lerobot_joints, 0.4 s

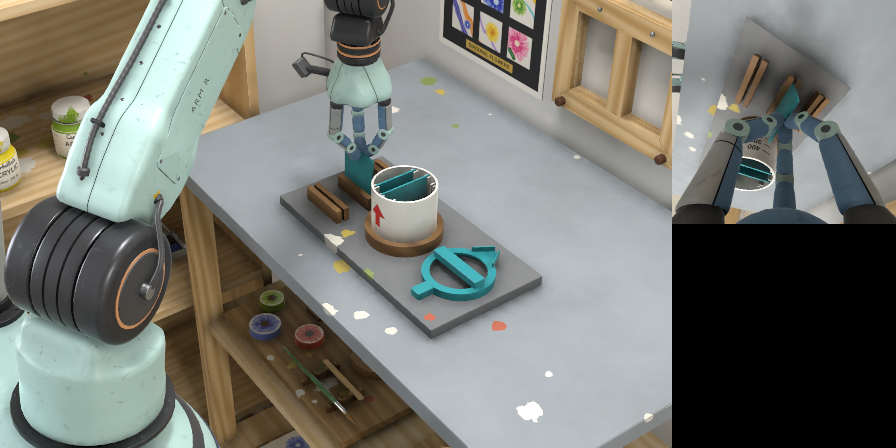R joints -32 39 83 -6 52 33, 474 309 920, 0 0 -100, 100 5 0, 0, tips 0 -8 146, 5 4 146, -5 4 145. Torso joints 277. Base. Camera -234 -822 1762, 41 70 -59, 85 -52 -2
{"j1.pos": -32.4, "j2.pos": 38.9, "j3.pos": 82.9, "j4.pos": -5.6, "j5.pos": 51.8, "j6.pos": 32.9, "grip.pos": 0, "thumb_x.pos": 0.0, "thumb_y.pos": -8.4, "thumb_z.pos": 146.0, "index_x.pos": 5.2, "index_y.pos": 4.3, "index_z.pos": 146.1, "middle_x.pos": -5.1, "middle_y.pos": 4.5, "middle_z.pos": 145.2, "t1.pos": 276.6, "forward.pos": 0.0, "left.pos": 0.0, "turn_left.pos": 0.0}

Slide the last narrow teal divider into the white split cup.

{"j1.pos": -32.6, "j2.pos": 36.2, "j3.pos": 82.0, "j4.pos": -5.3, "j5.pos": 55.4, "j6.pos": 31.2, "grip.pos": 19, "thumb_x.pos": 0.0, "thumb_y.pos": 15.3, "thumb_z.pos": 130.1, "index_x.pos": -21.2, "index_y.pos": -13.1, "index_z.pos": 122.1, "middle_x.pos": 21.9, "middle_y.pos": -12.7, "middle_z.pos": 120.6, "t1.pos": 276.6, "forward.pos": -0.1, "left.pos": 0.0, "turn_left.pos": 0.0}
